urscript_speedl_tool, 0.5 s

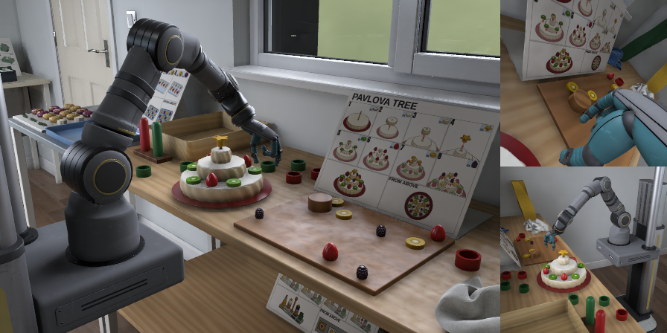R 38 396 1215, 3 100 7, 91 0 -42, 27, tips 13 12 105, 13 67 105, 5 36 62. Base. Camera 515, 0 32 95, 100 1 0

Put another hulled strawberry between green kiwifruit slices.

speedl(in_tool([-0.172, 0.164, -0.009, -0.01, -0.18, -0.10]), a=5)
rq_move(168)
set_thumb([0.000, 0.000, 0.000])
set_index([0.000, 0.000, 0.000])
set_middle([0.000, 0.000, 0.000])
set_base([0.000, 0.000, 0.000])
